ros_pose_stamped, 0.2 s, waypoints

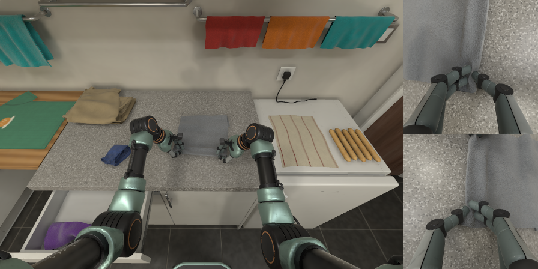R 569 -83 171, 24 47 -85, 96 -1 27, 3, tips 0 -11 146, 12 4 147, -12 13 147. L 591 99 173, 22 -41 -88, -97 1 -25, 3, tips 0 10 147, 12 -7 148, -12 -12 147. Base. Head 0 50. Camera 129 0 837, 64 0 -77, 0 -100 0
right_pose: {position: {x: 0.5689, y: -0.0831, z: 0.1713}, orientation: {x: -0.659, y: -0.700, z: -0.264, w: 0.075}}
right_gripper: {position: 0.0029}
right_thumb: {thumb_x: 0.0000, thumb_y: -0.0111, thumb_z: 0.1462}
right_index: {index_x: 0.0115, index_y: 0.0044, index_z: 0.1472}
right_middle: {middle_x: -0.0115, middle_y: 0.0132, middle_z: 0.1467}
left_pose: {position: {x: 0.5909, y: 0.0992, z: 0.1726}, orientation: {x: 0.663, y: -0.709, z: 0.233, w: 0.061}}
left_gripper: {position: 0.0025}
left_thumb: {thumb_x: 0.0000, thumb_y: 0.0102, thumb_z: 0.1474}
left_index: {index_x: 0.0115, index_y: -0.0073, index_z: 0.1482}
left_middle: {middle_x: -0.0115, middle_y: -0.0115, middle_z: 0.1467}
base: {forward: 0.0000, left: 0.0000, turn_left: 0.000}
head: {pan: 0.000, tilt: 0.879}

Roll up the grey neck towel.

right_pose: {position: {x: 0.5687, y: -0.0832, z: 0.1683}, orientation: {x: -0.660, y: -0.700, z: -0.261, w: 0.077}}
right_gripper: {position: 0.0000}
right_thumb: {thumb_x: 0.0000, thumb_y: 0.0195, thumb_z: 0.1271}
right_index: {index_x: 0.0115, index_y: -0.0181, index_z: 0.1337}
right_middle: {middle_x: -0.0115, middle_y: -0.0118, middle_z: 0.1352}
left_pose: {position: {x: 0.5911, y: 0.0993, z: 0.1702}, orientation: {x: 0.663, y: -0.709, z: 0.232, w: 0.062}}
left_gripper: {position: 0.0000}
left_thumb: {thumb_x: 0.0000, thumb_y: -0.0184, thumb_z: 0.1314}
left_index: {index_x: 0.0115, index_y: 0.0116, index_z: 0.1377}
left_middle: {middle_x: -0.0115, middle_y: 0.0076, middle_z: 0.1382}
base: {forward: -0.0001, left: 0.0002, turn_left: 0.000}
